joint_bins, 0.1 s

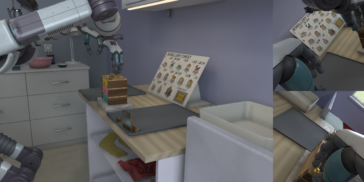R joints 148 -2 -104 93 103 -114 163, 621 154 189, -3 -5 -100, 27 -96 4, 11, tips 20 42 153, 34 75 154, 9 73 154. L joints 149 102 -86 137 91 -75 24, 501 412 270, 5 -1 -100, -97 23 -5, 28, tips 22 -34 153, 34 -83 155, 9 -82 154. Torso joints 290. Base. Camera 529 -1208 388, 15 96 -23, 99 -15 0

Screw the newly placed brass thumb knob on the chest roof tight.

130 134 129 143 107 139 97 48 128 128 128 128 128 128 128 129 128 128 128 128 128 128 128 128 61 128 128 128 128 128 128 128 128 128 128 128 128 128
